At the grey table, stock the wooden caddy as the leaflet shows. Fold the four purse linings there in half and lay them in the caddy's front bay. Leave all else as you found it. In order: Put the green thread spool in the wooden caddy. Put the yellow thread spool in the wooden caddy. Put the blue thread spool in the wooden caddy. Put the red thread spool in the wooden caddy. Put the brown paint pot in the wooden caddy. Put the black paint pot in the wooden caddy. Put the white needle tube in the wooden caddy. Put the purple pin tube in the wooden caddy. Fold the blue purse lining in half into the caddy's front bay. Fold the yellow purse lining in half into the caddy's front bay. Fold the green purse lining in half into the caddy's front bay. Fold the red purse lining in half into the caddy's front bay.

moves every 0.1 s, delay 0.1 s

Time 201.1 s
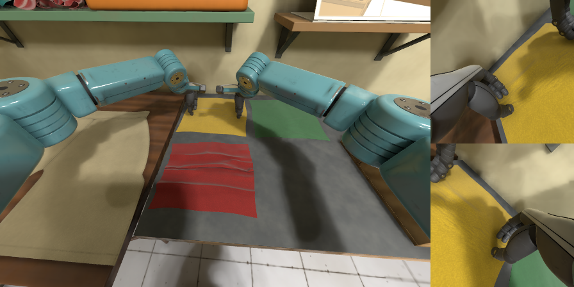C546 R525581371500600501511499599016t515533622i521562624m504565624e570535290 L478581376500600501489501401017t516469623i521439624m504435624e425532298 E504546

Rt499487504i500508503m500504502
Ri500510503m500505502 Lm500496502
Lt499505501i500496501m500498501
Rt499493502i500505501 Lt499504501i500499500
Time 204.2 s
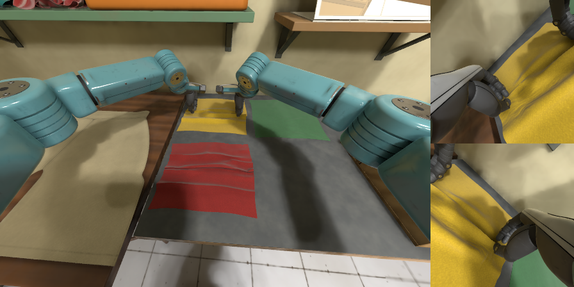C546 R524581371500600500511499599013t516534622i521561623m504564624e569535290 L478581376500600501489501401008t516461622i521441624m504437624e425532298 E504546

Rt499492502i501506502m500505502 Li500491502m500494502
Rt500494501i500505501 Lt499507501i500494501m500496501
R500501501t500494501i500505501 L500501501
Lt500504501i500495500
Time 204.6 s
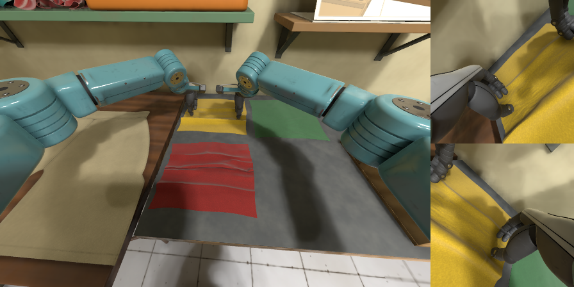C545 R524581371500600501511499599025t515528624i521566625m504568625e569535290 L478581376500600501489501401025t515472624i521434625m504432625e425532298 E504546

Rt500496501 Lt500503500
L500501500m499499500
Li500502500
Rm500501500
Ri500501500 Li500503500
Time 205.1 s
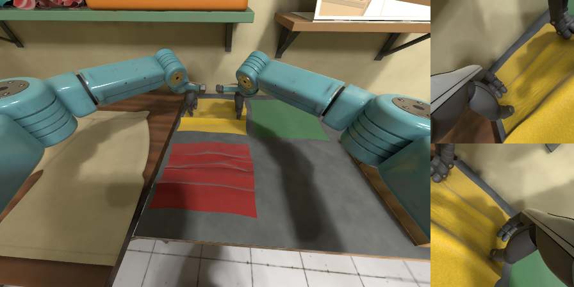C546 R524581371500600501511499599030t515524625i521570626m504569626e569535290 L478581376500600501489501401030t515475624i521430626m504431625e425532298 E504546

hold
Ri500501499 Lt500503501i500500499m501499500
R500500499t500493500i500503499m500504499 L500499500t500506501i500496500m501497500
R500498499i500503500 L500497500t500507500
R500497498t500493500 L500497498
R500497497t500499500 L500497497t500501500
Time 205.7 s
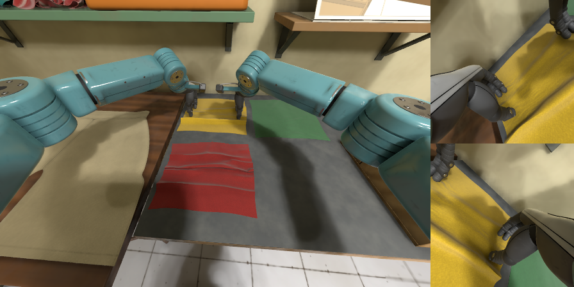C546 R525580371500600500511500599037t515520625i521572625m504572625e569535290 L478580376500600501489501401037t515480625i521428625m504428625e425532298 E504546

R500500497499500500500t500502500 L500499496t500498500
R500502498t500503500 L500501497
R500504499 L500503498t500498500
R500504500 L500504499
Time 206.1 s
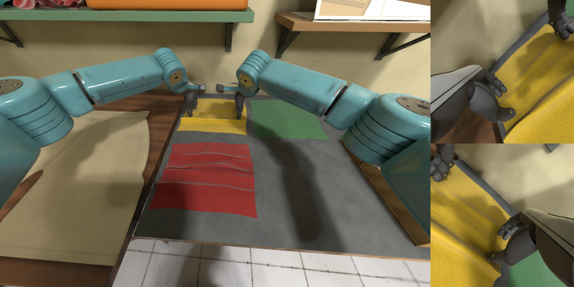C546 R524580369500600500511500599038t515520625i521573626m504573625e570535290 L478580374500600501489501401038t515480625i521427626m504427625e423531297 E504546

R500505500 L500505500
R500505500 L500505500
R500506500
Ri500499500
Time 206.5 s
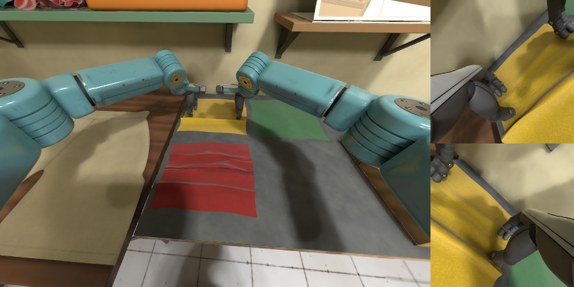C545 R525581370500600500511500599038t515520625i521573626m504573625e570535290 L478581374500600501489501401037t515479625i521427626m504427625e423532298 E504546

hold
L499505501
Rt500501499
R500506500500500500500 L500504501
L500501500t501499500
L500498500
Rt500504500i500497499
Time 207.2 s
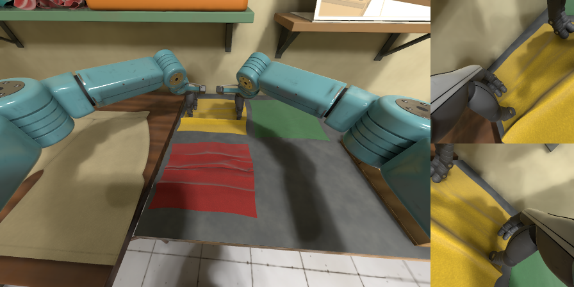C545 R525581370500600501511499599038t515520624i521573625m504573625e571536290 L478581374500600500489501401037t515479625i521427626m504427625e423532298 E504546

Rt501508499i500495499m500498500
Rt501510499i500494499
Lt499500500
Rt501507499m500498500
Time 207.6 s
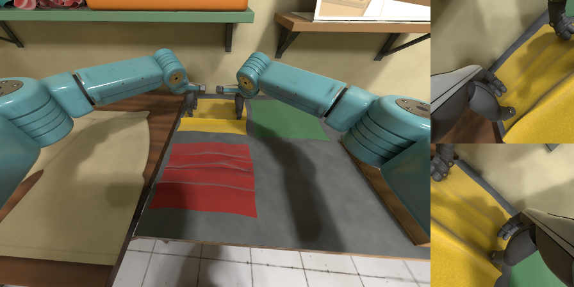C545 R525581370500600500511500599034t515522624i521568625m504573625e571535290 L478580374500600501489501401037t516479625i521427626m504427625e423532298 E504546

Rt501504500
Rt500502500i500501501
Rt500501500 L500501502
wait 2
Rt500501500i500502500
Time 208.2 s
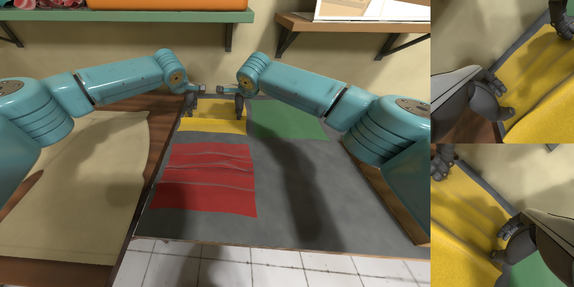C546 R524581370500600500511500599031t515523624i521568625m504572625e571535290 L478580374500600501489501401037t515479625i521427626m504427625e423532298 E504546

hold
Lt500498500i500502500m500501500
Rt500500501 L500501499t500497499i500503499
L499501497t500499500i500502500
L499502497t500497500i500502500m500501500
L500503499t501493499i500505499m500503499
L501505500t501500500i500501500m500501500
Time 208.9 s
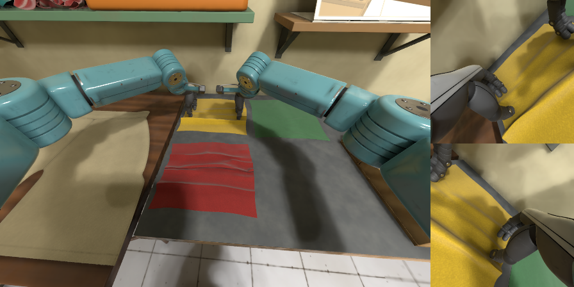C545 R525581370500600500511500599031t515524625i521569625m504571625e571535290 L478580373500600501489501401032t515476624i521430625m504428625e422532298 E504546

L500505501t500502500i500499500m500501500
L500505501
Lt499504501
L500505500
Lt499504501i500499500
Lt500505501
Rt500503499i500498500m500498500 Lt500500501i500503500m500503500
Rt501512497i500492498m500495499 Lt500495499m500502499
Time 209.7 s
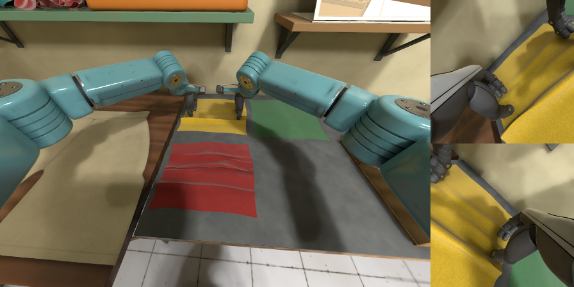C545 R524581370500600500511500599031t515524625i521569625m504571625e570535290 L478581373501600501489501401028t515474624i521430625m504431625e422532298 E504546

Rt502522493i500486496m500493498 Lt501484496i500510498m500505499
Rt503527491i499485495m500492497 Lt502476492i499515495m500508497
Rt502519493i499490497m500494498 Lt502480493i499511496m500506498
Rt501507498i500495499m500495500 Lt501493498i500504499m500504499
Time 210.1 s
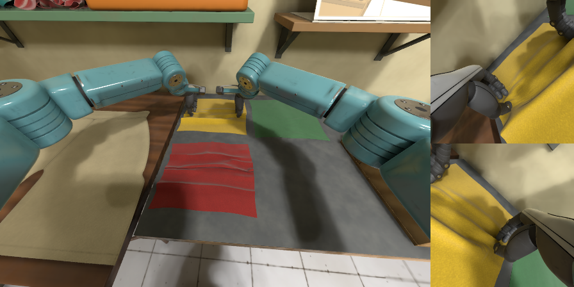C546 R525581370500600500511500599003t517542619i521556621m504565623e570536290 L478581373501600501489501401007t516461621i521441623m504436624e422532297 E504546

Rt501503500i500497500m500497501 Lt500503502i500499501m500501501
Rt500500501i500498500m500499501 Lt500506503i500497502m500499502
Rt500497502i500499501m500499501 Lt499507503m500500502
Rt499494502i500501501m500500501 Lt499513504i501492503m500497502
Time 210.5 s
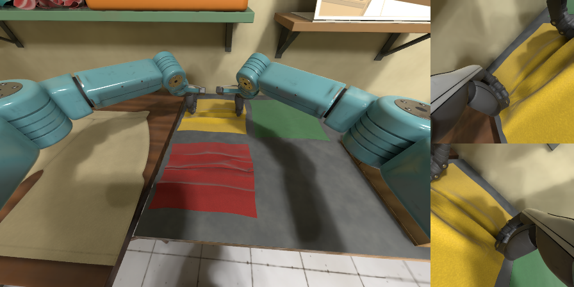C546 R525581370500600500511500599001t516543620i521557623m504562623e571536290 L478581373500600501489501401002t516458621i520443623m504439623e422532297 E504546

Rt499494502i500502501 Lt499512503i501490503m500494502
Rt499495502i500503501m500500501 Lt499511502i501490502
Rt500496502 Lt499510502i501491502m499494502
Rt500495501i500503501m500501501 Lt500510501i501492501m499496501
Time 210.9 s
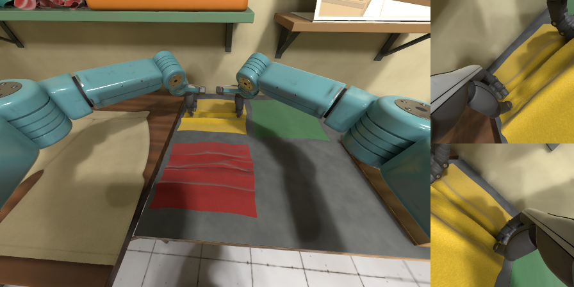C545 R525581370500600501511499599007t515538622i521557623m504562624e571536290 L478581373501600501489501401016t515467623i521437625m504435625e422532298 E504546

R500504500t500495501 Lt500509501
Lt500508501
Ri501502501 Li500496501
hold
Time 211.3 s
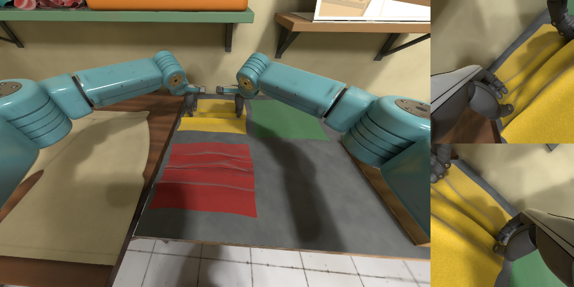C545 R525581370500600500511500599009t516536623i521558624m504562624e571536290 L478581373501600501489501401024t515472624i522432625m504433625e422532298 E504546

Rt500496502i500503501 Li500497501m500498501
Li500498501
Rm500501501 L500505500
R500501500 L500501500t500505501m501499500
R500497500 L500497500t500504501i500498500m501500500
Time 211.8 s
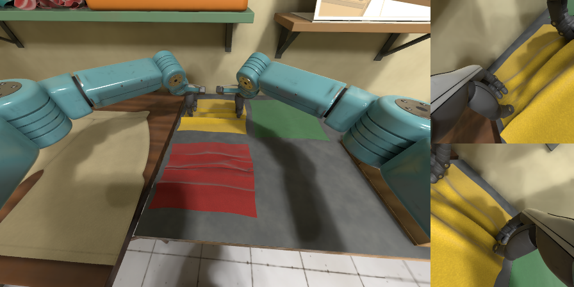C545 R525581370500600500511500599010t516536623i521560624m504562625e571536290 L478581373501600501489501401027t515474624i521432626m504432626e422532298 E504546

R500493500i500501501 L500494500i500499500m500501500
R500491500 L500491500t500497500i500501500m500502500
R500494500t500495500i500505500m500503500 Lt500495499i500503499
hold
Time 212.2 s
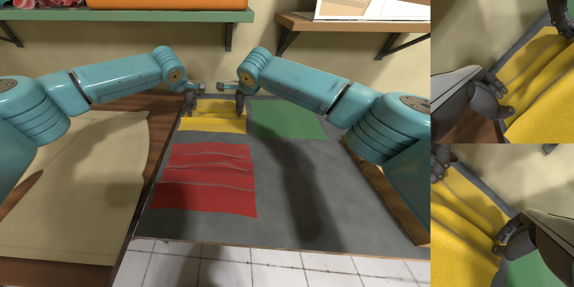C546 R525578369500600500511500599015t515532624i521561626m504563625e571534290 L478578373500600501489501401028t515476625i521432626m504433626e422531297 E504546

hold
R499500500m500501500 L500500500
hold
hold
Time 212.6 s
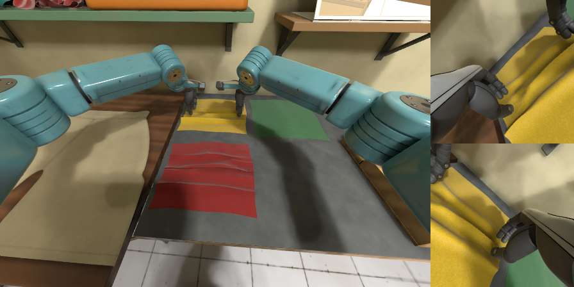C546 R524578369500600500511500599023t515528624i521566625m504566625e570534290 L478578373500600501489501401024t515473624i521434625m504434626e422531297 E504546

R500502500 L500500499t500503500i500497500m500497499
R500503500500501500500 L500501497501501500500t500504500i500496500m500496499
R501504500 L499502496m500496500
R500504500 L499503497
R500504500 L500505499
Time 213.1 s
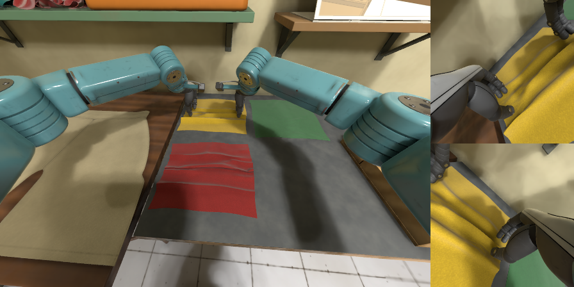C546 R525579369500600500512500599023t515528624i521566625m504566625e570534290 L478578372500600502488502401031t515476624i521431625m504430625e421531297 E504546

R500504500 L500506500
R500504500 L500506500
R500504500 L500506500
hold
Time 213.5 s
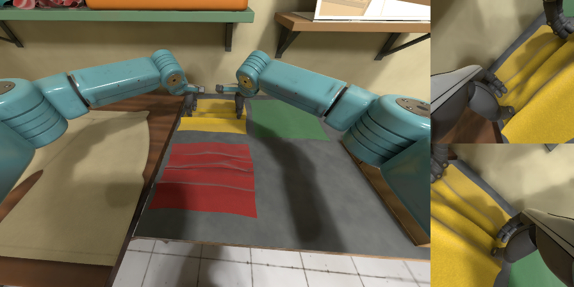C546 R525580369500600500512500599023t515528624i521566625m504566625e570535290 L478580372500600502488502401032t515476624i521430625m504430625e421532297 E504546

R500502500 L500503500
hold
hold
R500502500 L500503500t501498500i500506500m500508500
Lt502489501
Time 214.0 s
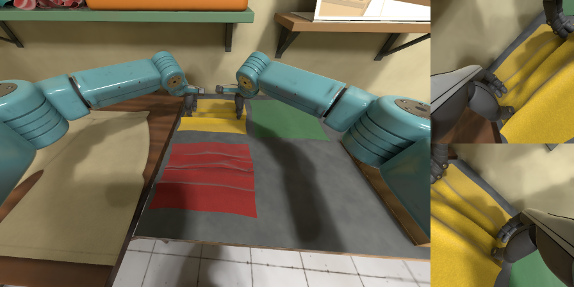C546 R525581370500600500512500599023t515528624i521566625m504566625e570536290 L478581372500600502488502401031t515476624i521430625m504430625e421532297 E504546

Li500506501m500508500
Rt500499500 Li500505500
hold
hold
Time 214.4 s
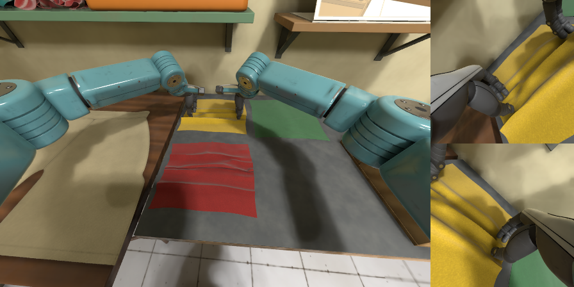C545 R525581370500600500512500599023t515528624i521566625m504566625e570536290 L478581372500600501488501401020t515473626i521437626m504439625e421532297 E504546

hold
Rt499499501
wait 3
Rt500500499i500494500m500492500
Rt501510499
Ri500494500
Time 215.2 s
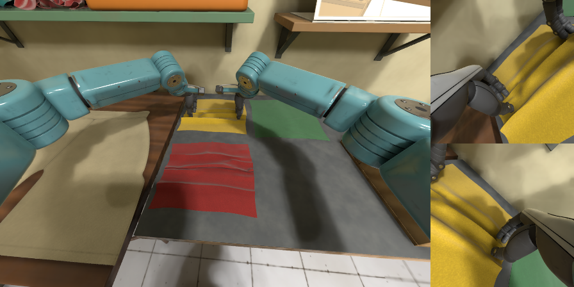C545 R524581369500600500512500599019t515529624i521563625m504562625e570536290 L478581372500600501488501401017t515471626i521439625m504439625e421532297 E504546

Ri500496500
Rm500499500
Rt500502500i501495499
Ri501493499
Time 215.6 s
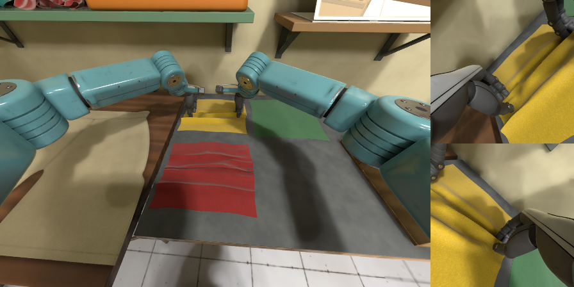C545 R525581370500600500512500599006t516538624i521560626m504558625e570536290 L478581372500600501488501401017t515471626i521439625m504439625e421532297 E504546

Ri500496499
Ri499499500
Ri499501500
hold
Ri500501500
hold
L500504502
L500504503
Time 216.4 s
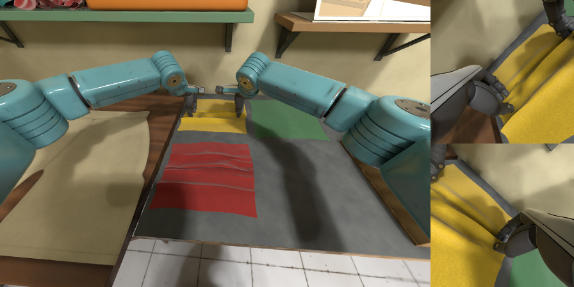C545 R524581370500600500512500599003t516539624i521557625m504558625e570536290 L478581372500600501488501401017t515471626i521439625m504439625e421532297 E504546

L500504505502500500500
L500504506
L500504506
L500504505
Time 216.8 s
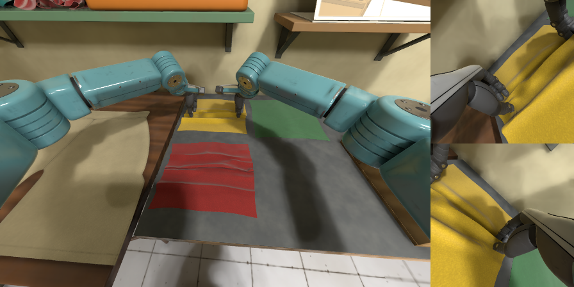C545 R524581369500600500512500599004t516539624i521557625m504558625e570536290 L478580373501600503488503401017t516471626i521439625m504439625e421533297 E504546

L500504504
hold
hold
hold
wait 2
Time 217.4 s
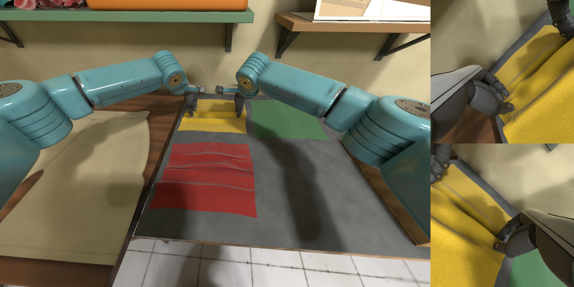C545 R524581369500600500512500599003t516539624i521557625m504558625e570536290 L478580374501600503488503401016t516470626i521439625m504439625e422533298 E504546

hold
hold
L500503501
L500503501498500501500e503496500
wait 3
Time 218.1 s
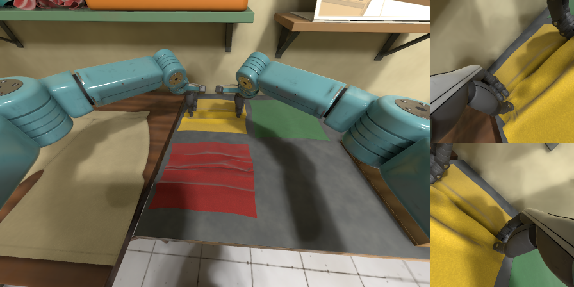C546 R524581369500600500512500599003t516539624i521557625m504558625e570536290 L478581374500600501488501401015t516469626i521439625m504439625e423531298 E504546

Lt501490498i500504500m500504500
Lt501485497
Lt501483495
Lt501487495
L500501501t500500499
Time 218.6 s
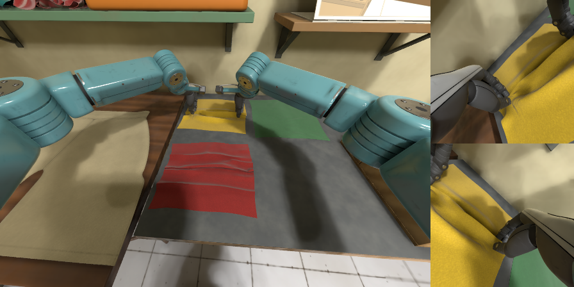C546 R524581369500600500512500599003t516539624i521557625m504558625e570536290 L478581374500600501488501401000t517457623i521442625m504443625e423532298 E504546

Lt500505501
Lt500507502
hold
hold
hold
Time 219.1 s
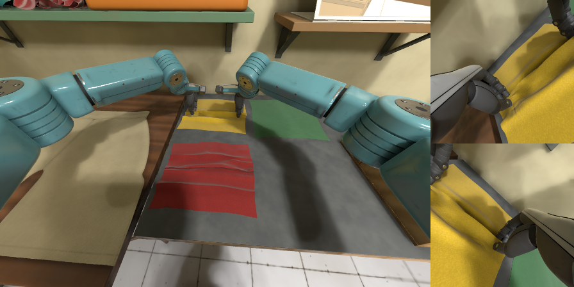C546 R524581369500600500512500599003t516539624i521557625m504558625e570536290 L478581374500600501488501401004t517462624i521443625m504443625e423532298 E504546

hold
Lt500497500i500505499m500505498
L500501500
Lt500495500
Lt500493498
Lt500491497
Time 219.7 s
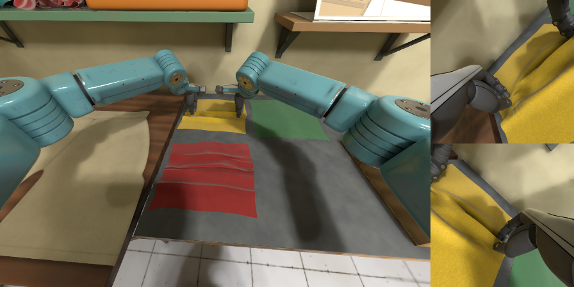C546 R524581369500600500512500599003t516539624i521557625m504558625e570536290 L478581374500600501488501401000t516461625i522446625m504448624e423532298 E504546

Lt500491496
Lt500491496i499503499
Lt500496498
Lt501499500
Lt501500500
hold
Lt501500500
hold
Rt500503500i500495499m500494498
Rt500502500
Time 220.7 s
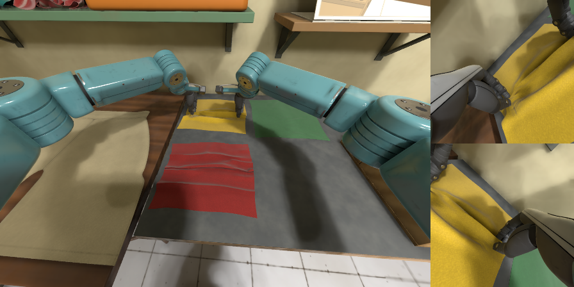C546 R524581369500600500512500599003t516539624i521557625m504558625e570536290 L478581374500600501488501401000t516460624i521446625m504448624e423532298 E504546

hold
Rt500503499
Rt500504499
Rt500506498
hold
Rt499507498
Rt499508498
hold
Rt499508497
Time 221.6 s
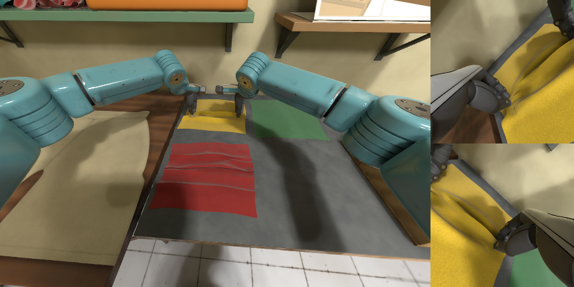C546 R524581369500600500512500599000t515542624i521555625m504553623e570536290 L478581374500600501488501401000t516460624i521446625m504448624e423532298 E504546

R501502501
Rt499507496
Rt500504498
Rt501501500
Rt501500500
hold
R501500500t501500500 L500499500
R501498500 L500497500
R500495500 L500494500
R500492500 L500493499
